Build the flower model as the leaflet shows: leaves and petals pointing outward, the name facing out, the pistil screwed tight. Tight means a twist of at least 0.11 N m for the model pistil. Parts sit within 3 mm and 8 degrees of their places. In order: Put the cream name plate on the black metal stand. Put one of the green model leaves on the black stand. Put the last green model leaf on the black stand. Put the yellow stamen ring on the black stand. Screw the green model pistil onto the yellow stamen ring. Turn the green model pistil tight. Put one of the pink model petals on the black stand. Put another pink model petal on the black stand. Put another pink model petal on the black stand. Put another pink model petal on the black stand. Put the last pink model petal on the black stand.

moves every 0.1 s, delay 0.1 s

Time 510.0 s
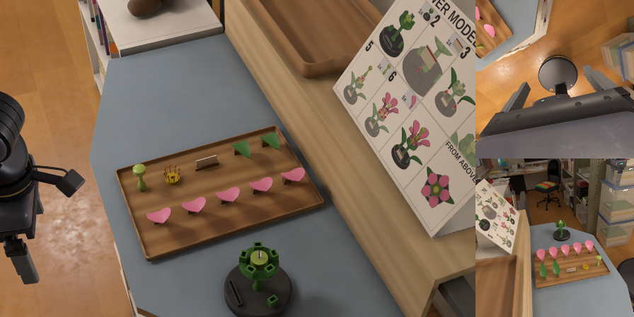C547 R432690383500600500516501401110e349616388

hold
B503502500
B511507500
B522514500
R502501502 B533520500
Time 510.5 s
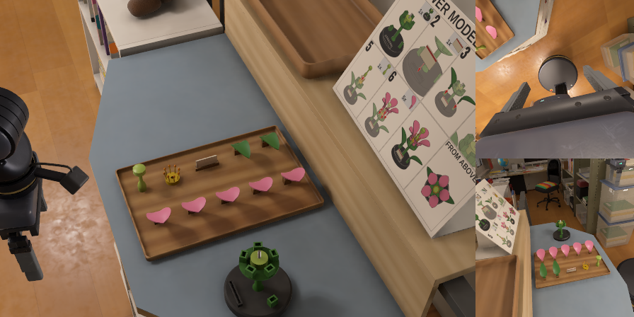C547 R434690385500600501516501401110e351616389

B542525500
B547529500
B552533500
B553533500
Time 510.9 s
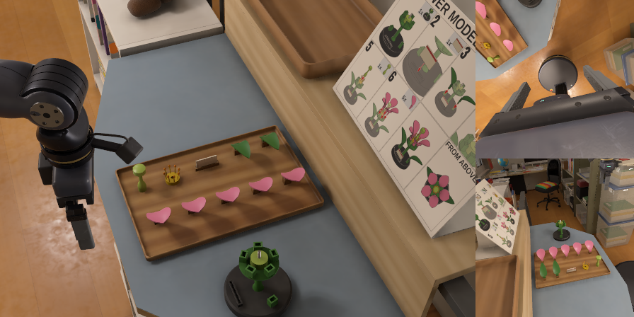C547 R451691399500600501516501401110e366616402

B553532500
B548529500
B542526500
B533521500
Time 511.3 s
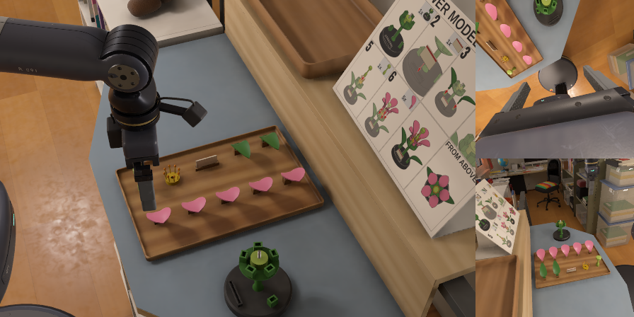C547 R471691416500600500516500401110e386616419

B523514500
B512507500
hold
hold
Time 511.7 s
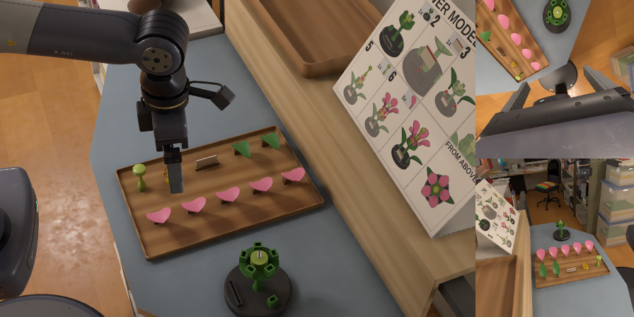C547 R479691423499600500516500401110e395616427

hold
hold
hold
hold
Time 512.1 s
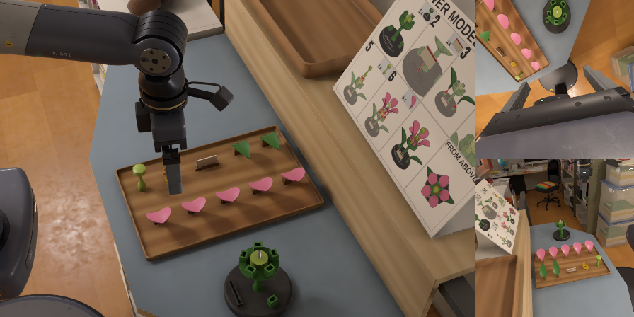C547 R479691423500600500516501401110e395616427

R500502507500501500460
R501506517500502500460
R503516529499506499460
R504526538498512499466
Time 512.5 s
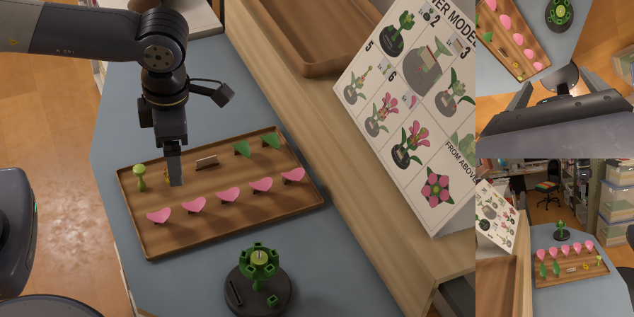C547 R479693428500600500514500401092e396616428

R504535545497521498500
R505540548497528497500
R505541549497530496500
R505541549497531496500
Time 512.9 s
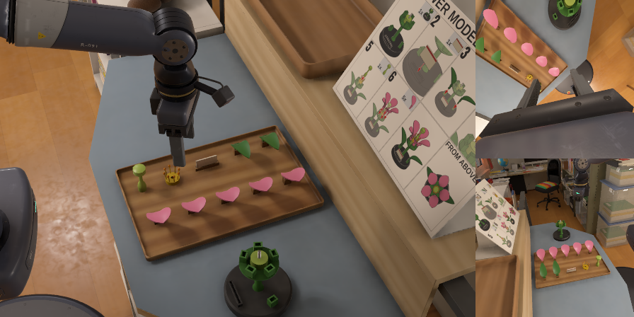C547 R481708447502600495480495402063e402617433

R506540549497532495500
R506540549498532494500
R505541550498532494500
R505541550498531493500
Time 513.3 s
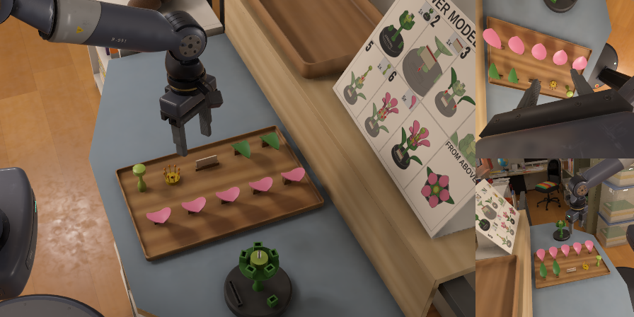C547 R483726469504599488437493422063e413623444

R505541549498530493500
R505540547499528493500
R505539542500520495500
R504534533500512497500
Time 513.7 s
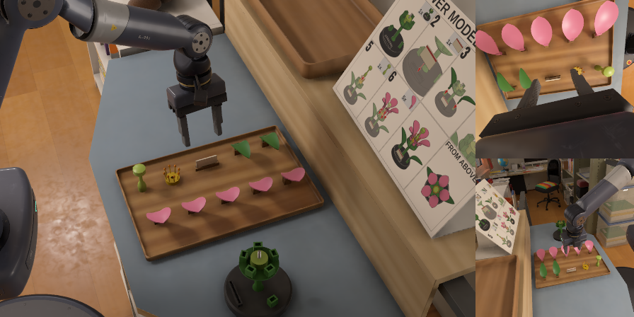C547 R485744490507598481410498455063e424634460

R502527520500506498500
R500519509
R500509502
hold
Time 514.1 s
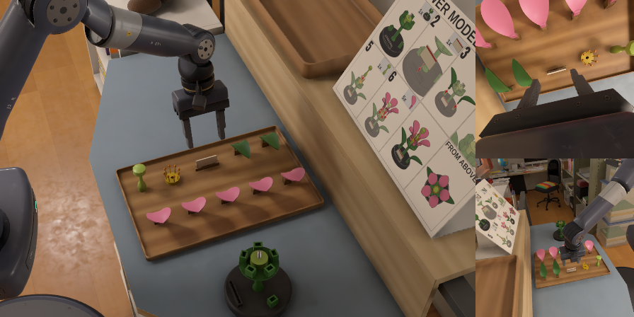C547 R486755498507598480407499463063e429643469

hold
hold
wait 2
R499499497
hold
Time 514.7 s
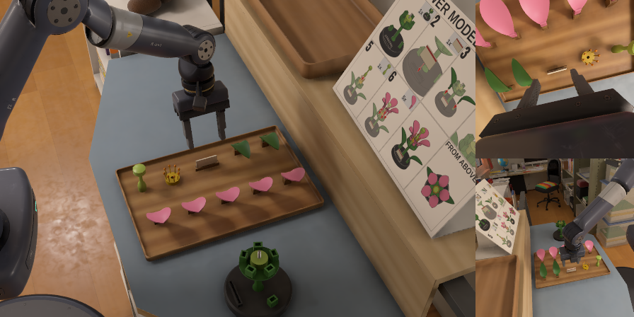C547 R486755498508598481407500462063e430644469

hold
hold
R498502497
R498507495
R498514495
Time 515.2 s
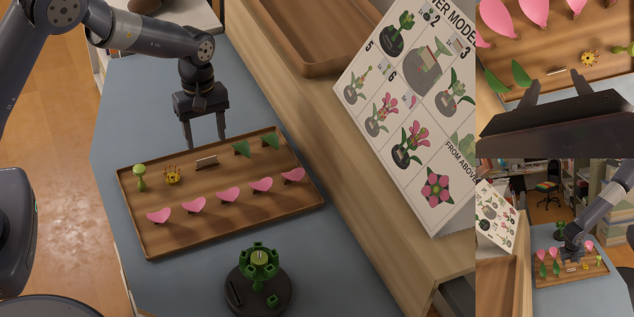C547 R486756497508598481407500462063e430643469

R499518498
R499520499
R500520500
R499517499
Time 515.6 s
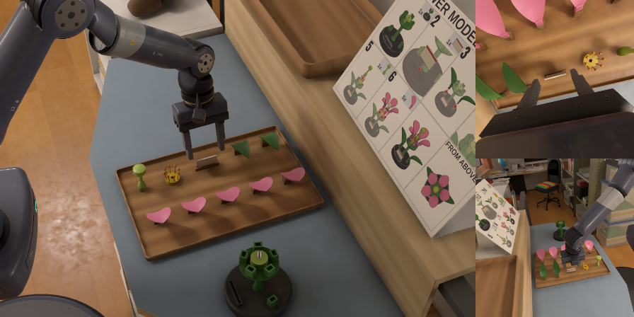C547 R486763496508598481407500462063e432647471

R499512499
R499507499
R500504499
hold
